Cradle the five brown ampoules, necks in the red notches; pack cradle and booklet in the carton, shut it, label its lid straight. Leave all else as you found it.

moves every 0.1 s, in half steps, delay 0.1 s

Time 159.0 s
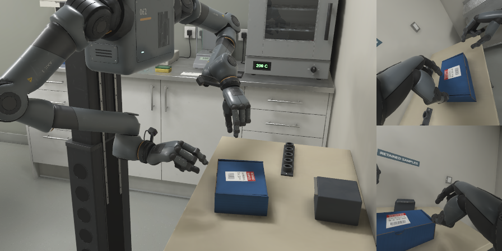C520 R512620501584553490536432436016t517524624i526569625m506544575r487541567e396569479 L540611545506599484469517594031t517487623i526421625m506456575r487460567e542546662

done
